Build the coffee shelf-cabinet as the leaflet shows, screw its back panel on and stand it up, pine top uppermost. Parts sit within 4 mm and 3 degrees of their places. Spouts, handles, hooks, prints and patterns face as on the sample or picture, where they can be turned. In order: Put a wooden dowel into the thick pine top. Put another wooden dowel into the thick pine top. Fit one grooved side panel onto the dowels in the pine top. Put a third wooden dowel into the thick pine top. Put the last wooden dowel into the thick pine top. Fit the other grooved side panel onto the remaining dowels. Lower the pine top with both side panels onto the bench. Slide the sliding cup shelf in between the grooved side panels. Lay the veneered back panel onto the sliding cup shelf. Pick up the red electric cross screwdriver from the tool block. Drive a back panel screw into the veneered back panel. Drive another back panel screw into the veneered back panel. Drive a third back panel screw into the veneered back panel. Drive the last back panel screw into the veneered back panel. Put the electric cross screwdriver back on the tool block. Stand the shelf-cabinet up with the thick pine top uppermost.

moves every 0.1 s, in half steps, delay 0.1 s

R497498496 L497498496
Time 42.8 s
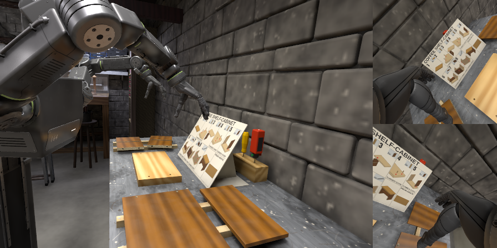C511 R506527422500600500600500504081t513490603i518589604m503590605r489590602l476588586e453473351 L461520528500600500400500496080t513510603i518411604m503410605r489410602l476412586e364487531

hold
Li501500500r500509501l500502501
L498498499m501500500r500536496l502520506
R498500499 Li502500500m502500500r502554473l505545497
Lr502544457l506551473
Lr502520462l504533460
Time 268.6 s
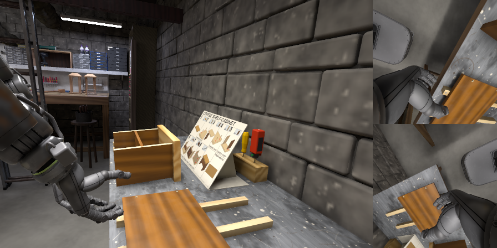C511 R472556338573524564482597484058t513504605i517575605m504575606r489575602l477576591e451476260 L439583384597524497524403499057t513496604i518425606m503425605r489425602l477424591e354514425

R493590496 L556512536
R493590496 L544520528
R494590495 L531530518
R494588495500502500500 L519534510
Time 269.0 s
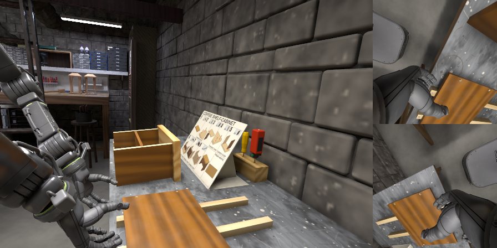C511 R471573338573524564482597484058t513504605i517575605m504575606r489575602l477576591e447487264 L449585390597524496524403499057t513496604i518425606m503425605r489425602l477424591e362512425

R497580496 L517530507
R501572498 L519520507
R514550503 L525512509
R528528508 L530508511
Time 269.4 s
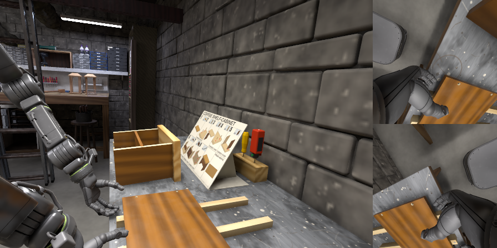C511 R471587337573524564482597485058t513504605i517575605m504575606r489575602l477576591e441497268 L453590392597524496524403499057t513496604i518425606m503425605r489425602l477424591e365514422

R539512511 L533504510
R544504516 L534502513
R545502517 L532502512m501498500
R542500515 L532502512
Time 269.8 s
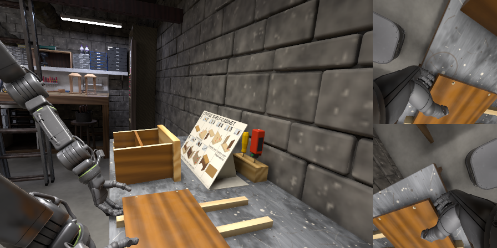C511 R477591339573524564482597484057t513504605i517575605m504573606r489575602l477576591e441499273 L459591394597524496524403499056t513496604i518425606m503427605r489425602l477424591e370513420

R528500510 L520502508m501497500
R513500505m500502499
Rm500503499 Lm501495500
L502500501
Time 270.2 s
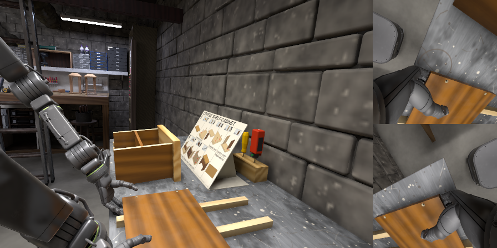C511 R482591341573524564482597484057t513504605i517575605m504573605r489575602l477576591e441498277 L463591395597525496525403499056t513496604i518425606m503428605r489425602l477424591e374512420

hold
Rt500502500m500498500r500497500l500497500 Lt500496501i500502500m500501500r500503500l500503500
Rt500504500m500495500r500495500l500495500 Lt500494501i500504500m500505500r500505500l500505500
Rt500505500r500495500l500495500 Lt500494500i500504500r500505500l500504500
Rt500504500m500495500r500495500l500495500 Li500504500m500505500r500505500l499496499
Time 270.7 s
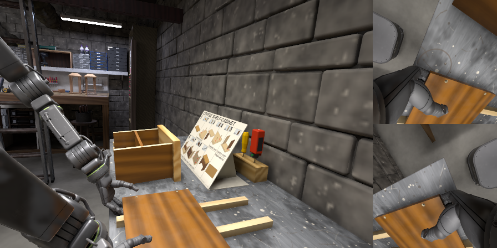C511 R482591341573525564481597484055t513506605i517575605m503571605r489572602l477573592e442498277 L463592396597525496525403499052t513493605i518427606m503429606r489428602l478428593e374512419

Rt500504500m500495500r500495500l500499500 Lt500498500i500504500m500505500r500505500
Rt500504500m500500501r500495500 Lt500496500i500505500m500505500r500505500
Rt500504500m500501500r500495500 Lt500496500i500505500m500500499r500505500
Rt500504500r500501500 Lt500496500i500505500r500500499
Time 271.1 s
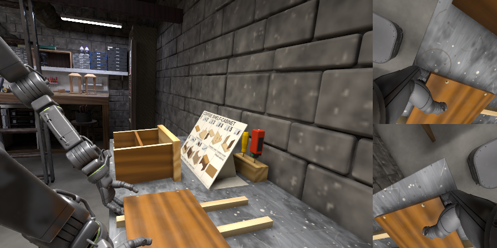C511 R483591341573524564482597484048t513511605i517575605m503567605r489567602l477570592e441498277 L463592396597524496524403499042t513488605i518432606m504434606r490433602l477425592e374512419

Rt500504500 Lt500496500i500505500m500499500r500499500
Rt499504500 Lt500496500i500501500
Rt499504500 Lt500496500
Rt500504500 Lt500496500
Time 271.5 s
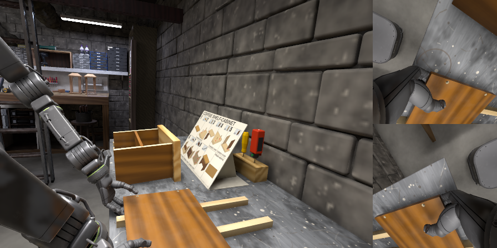C511 R482591341573524564482597484044t513515605i517575605m503568605r489568602l477571591e441498277 L463592396597524496524403499036t513484605i518435606m504433605r489433602l477424592e374512419

Rt500504500 Lt500496500
Rt500504500 Lt500496500
Rt500504500 Lt500496500
Rt500503500 Lt500496500
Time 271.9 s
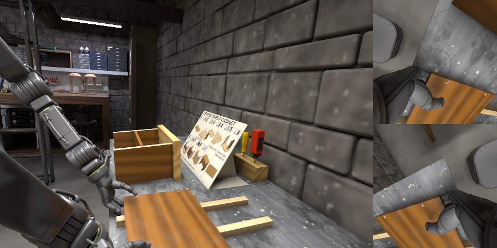C511 R482591341573524564482597484039t513520605i517575605m503568605r489568602l477571591e441498277 L463592396597524496524403499032t513479605i518434606m504433606r489433602l477424592e374512419

Rt500504500 Lt500496500
hold
Rt500503500 Lt500497500
Rt500503500 Lt499496500
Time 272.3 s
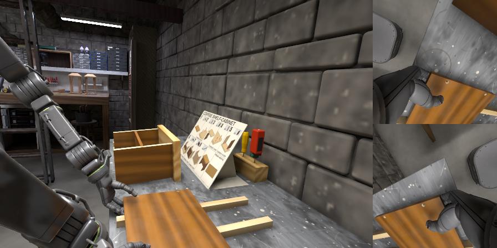C511 R482591341573524564482597484035t513524605i517575605m503568605r489568602l477571591e441498277 L463592396597524496524403499028t513474605i518434606m504433606r489433602l477424592e374512419

hold
Rt500503500 Lt500496500
Rt500504500 Lt500496500
Lt500496500
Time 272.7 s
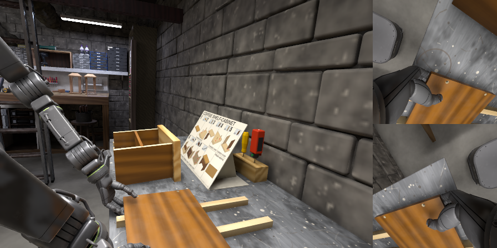C511 R482591341573524564482597484032t513527605i517575605m503568605r489568602l477571591e441498277 L463592396597524496524403499024t512470605i518434606m504433606r489433602l477424591e374512419

Rt500504500 Lt500496500
Rt500504500 Lt500496500
Rt500504500 Lt500498499i500503500m500502500
Rt500504500 Lt501488495i500508499m500505499r500502500l500501500
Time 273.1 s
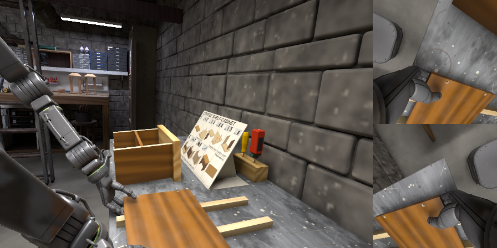C511 R482591341573524564482597484027t513532605i517575605m503568605r489568602l477571591e441498277 L463592396597524496524403499019t513466605i518434606m504433606r489433602l477424591e374512419

Ri500499500l500499500 Lt503478488i499515497m500508498r500504499
Rt500508497i500494500m500497500r500499500 Lt504474483i499518495m500509497r500505499l500502501
Rt502519491i500487500m500492499r501497500l500498500 Lt503480487r500505499l500502501
Rt504528483i500481498m500489498r501496499l500497501 Lt503481488i500518495m500509498
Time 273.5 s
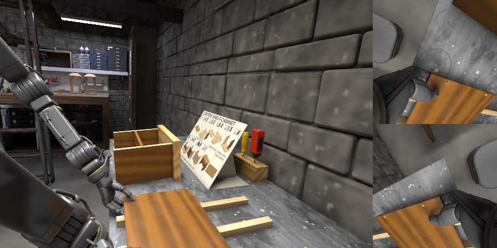C511 R482591341573524564482597484021t513537604i517573605m503568605r489568602l477570591e441498277 L463592396597524496524403499006t513456601i517438605m503437605r489435602l477426592e374512419

Rt503523485i500484498r500495499l500497500 Ll500501500
Rt503520487m500489497r500495499 Ll500499500
hold
Rt503520487r500496500l500497500
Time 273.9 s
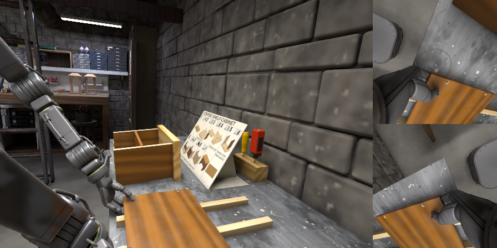C511 R482591341573524564482597484006t514546600i518564605m503564605r489566602l477568592e441498277 L463592396597524496524403499006t513456601i518438605m503437605r489436602l477428593e374512419

Rt503521487
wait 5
R496500498 L496496498
hold
hold
hold
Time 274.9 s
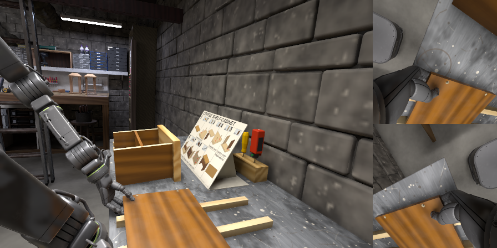C511 R482592341573524564482597484006t514546601i518564605m503564605r489565602l476567591e441499277 L463591396597524496524403499006t513456601i518438605m503437605r489436602l477426592e374512419

R498496499 L498496499
R498492499500500500500 L498492499501500498500
R496486498503500495500 L496486498501500494500
R496478498504500488500 L496478498504500488500t503482489
R495470497507500483500 L494472499505500482500
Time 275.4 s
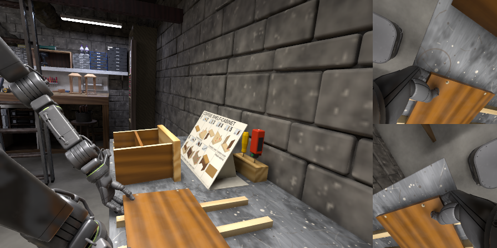C511 R482591341574523564483597484006t514546601i518564605m503564605r489565602l477567591e441498276 L463591396597523496523403498006t513456601i518438605m503437605r489436602l477426592e373512420

R492464498507498481500t503522487i499486497m501488497r500496499l501498500 L494464499507500479500
R493462496508500480500l500497500 L492462498508500477500
R495460497509500478500 L492460498508500477500t502479488r500502500
R493460496509500478500t502524485l500498500 L492458498508500477500t501479487m500506498r500503500
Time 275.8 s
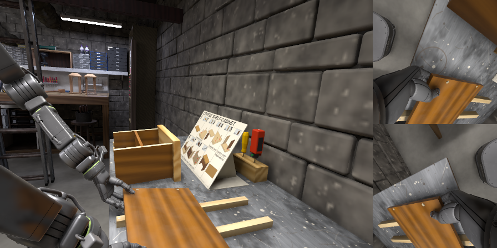C511 R482585341575513565493599488006t514545602i517565605m503563605r489563602l477564591e440499272 L463585395599513497513401495006t514458602i518439605m503439604r489439601l477426592e367514420

R490454497507500481500t501525484l500498500e502494479 L490454497507500481500
R483444493505500487500i501486497m500490498r500497500l500498500e509480473 L482444495506500485500t501476486r500503500
R479432493503500490500 L479434493
R477430492 L475432491
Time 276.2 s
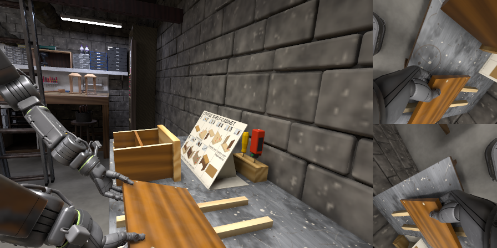C511 R480577340576503565504600492007t515544603i516565605m503562604r489561601l477561591e440498267 L461577395600503497502400491007t515459603i518439605m503441604r489442601l477426592e362515421

R479438493t500527483m501491498r500497500 L477440492t501475484m501503500r500503500
R485458494 L485460494
hold
L498492499
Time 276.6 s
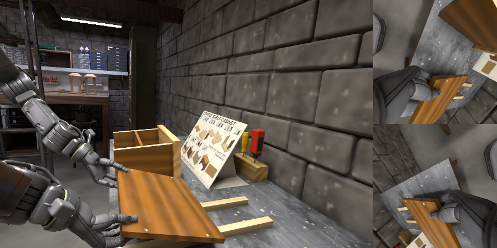C511 R477567339576501565505600492007t515544603i517565605m503562605r489559602l477561591e442492261 L457567394600501497501400491007t515459603i518439604m503441604r489444602l477426592e358512427

Lt500475483
hold
R496494498 L496494500
R494480499 L492480498
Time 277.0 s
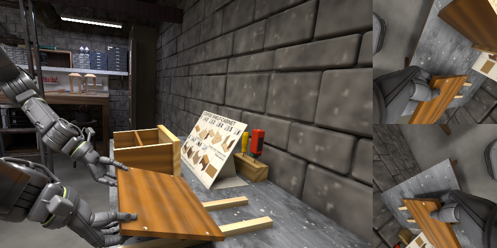C511 R477566339576501565505600492007t515544603i517565605m503562605r489559602l477561591e442492261 L458567394600501497501400491007t515459603i518439604m504441604r489444602l477426592e358512427

R490460497 L490460497
R487438495t499528482r501497500 L487438495
R483422493 L483422493t499474483i500516496
R481412493 L479412493e485478528
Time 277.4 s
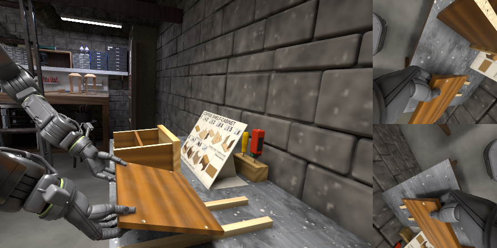C511 R476561339576501565505600492007t515544603i517565605m503562605r489559602l477561591e443489259 L456561393600501497501400491007t515459603i518439604m504441604r489444602l477426592e357510430

R479408493i501486498r500498499 L479408493e488478528
R479406493 L479408493
R480410494e509456473 L480410494
R485422494e508460480 L483422493
